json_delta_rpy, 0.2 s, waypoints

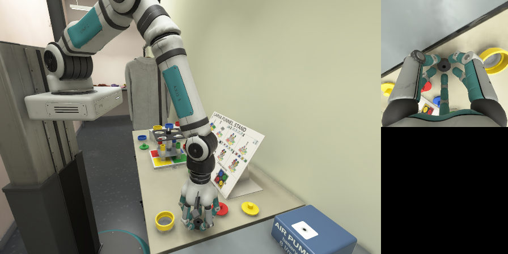R 502 -266 29, 0 0 -100, -40 92 0, 38, tips 0 -27 146, 25 -8 147, 16 22 146, -16 22 146, -26 -8 146. Base. Camera 442 -684 473, 7 94 -32, 100 -7 2

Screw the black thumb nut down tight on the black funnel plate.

{"arm": {"position": {"x": 0.6, "y": 0.5, "z": -7.0}, "rotation": {"roll": 0.0, "pitch": -0.1, "yaw": 0.0}, "grip": 0.23, "thumb": {"thumb_x": 0.0, "thumb_y": 0.0, "thumb_z": 1.0}, "index": {"index_x": -1.0, "index_y": 0.0, "index_z": 0.0}, "middle": {"middle_x": 0.0, "middle_y": 0.0, "middle_z": 1.0}, "ring": {"ring_x": 0.0, "ring_y": 0.0, "ring_z": 1.0}, "little": {"little_x": 1.0, "little_y": 0.0, "little_z": 0.0}}, "base": {"forward": 0.0, "left": -0.1, "turn_left": 0.0}}
